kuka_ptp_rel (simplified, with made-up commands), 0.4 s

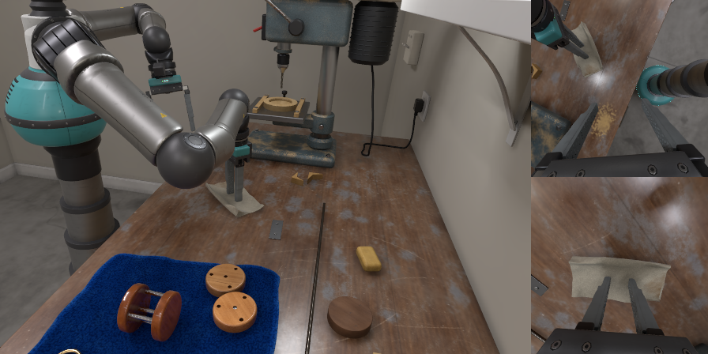R joints 32 60 -45 123 64 -96 50, 315 -231 14, 0 0 -100, 0 100 0, 32. L joints 97 31 -97 137 -96 67 -1, 246 -29 128, 3 -30 -95, -95 29 -12, 80. Torso joints 309. Camera -61 -915 466, 50 73 -46, 84 -55 4

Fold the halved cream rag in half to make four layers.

R: PTP_REL {A1 0.05, A2 0.05, A3 0.05, A4 0.27, A5 -0.06, A6 -0.08, A7 0.11}
R: GRIP(23.0)
